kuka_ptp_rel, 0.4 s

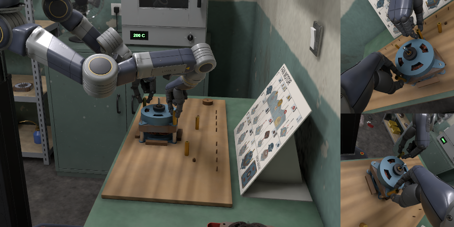R joints 8 72 -59 37 91 -101 -101, 546 -51 125, 0 0 -100, -62 78 0, 5, tips 15 33 125, 16 61 126, 7 44 75, -10 40 66, -21 39 59. L joints 25 45 -80 114 11 -105 72, 431 50 126, 1 -1 -100, -99 -15 0, 3, tips 15 -33 124, 16 -59 126, 6 -44 74, -10 -40 66, -21 -39 60. Torso joints 645. Base. Camera 635 -1278 643, -8 92 -39, 100 9 2

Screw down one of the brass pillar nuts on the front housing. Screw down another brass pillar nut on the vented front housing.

R: PTP_REL {A1 1.02, A2 -0.78, A3 0.49, A4 2.10, A5 -0.55, A6 1.03, A7 2.82}
R: GRIP(0.2)
R: SET_thumb({thumb_x 1.7, thumb_y 9.8, thumb_z -3.9})
R: SET_index({index_x 2.1, index_y -10.2, index_z -4.1})
R: SET_middle({middle_x 0.0, middle_y 0.0, middle_z -3.2})
R: SET_ring({ring_x -0.1, ring_y 0.3, ring_z -2.6})
R: SET_little({little_x -0.3, little_y 0.0, little_z -2.0})
L: PTP_REL {A1 1.76, A2 0.41, A3 -1.18, A4 0.67, A5 1.06, A6 2.07, A7 -1.93}
L: GRIP(0.0)
L: SET_thumb({thumb_x 0.9, thumb_y -10.9, thumb_z -3.9})
L: SET_index({index_x 2.1, index_y 11.8, index_z -3.9})
L: SET_middle({middle_x 0.2, middle_y 0.1, middle_z -3.5})
L: SET_ring({ring_x 0.1, ring_y 0.0, ring_z -3.2})
L: SET_little({little_x 0.7, little_y 0.1, little_z -3.1})
